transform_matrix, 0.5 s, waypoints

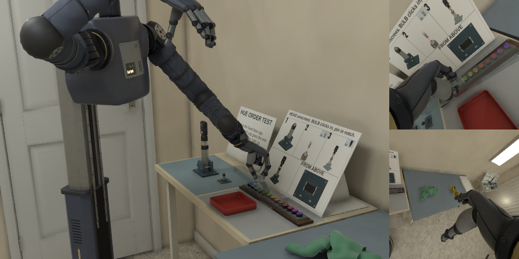R 450 -285 604, 0 0 -100, 100 0 0, 96, tips 15 -12 123, 21 106 124, 4 106 125, -13 107 122, -28 104 102. L 488 176 98, 0 0 -100, -76 -64 0, 8, tips 16 -37 123, 23 -60 125, 7 -60 124, -10 -43 56, -22 -42 51. Base. Camera 944 -1421 705, -38 89 -25, 92 39 -4
right matrix: 0.000 1.000 0.000 0.450 1.000 0.000 0.000 -0.285 0.000 0.000 -1.000 0.604; gripper: 0.096; thumb: 0.015 -0.012 0.123; index: 0.021 0.106 0.124; middle: 0.004 0.106 0.125; ring: -0.013 0.107 0.122; little: -0.028 0.104 0.102
left matrix: 0.645 -0.764 -0.002 0.488 -0.764 -0.645 0.002 0.176 -0.003 0.000 -1.000 0.098; gripper: 0.008; thumb: 0.016 -0.037 0.123; index: 0.023 -0.060 0.125; middle: 0.007 -0.060 0.124; ring: -0.010 -0.043 0.056; little: -0.022 -0.042 0.051
base: 0.000 0.000 0.000

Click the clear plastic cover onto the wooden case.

right matrix: 0.000 1.000 0.000 0.449 1.000 0.000 0.000 -0.284 0.000 0.000 -1.000 0.604
left matrix: 0.726 -0.688 0.001 0.540 -0.688 -0.726 0.008 0.170 -0.005 -0.006 -1.000 0.078; gripper: 0.000; thumb: 0.019 -0.064 0.109; index: 0.021 -0.047 0.119; middle: 0.006 -0.045 0.117; little: -0.021 -0.041 0.051
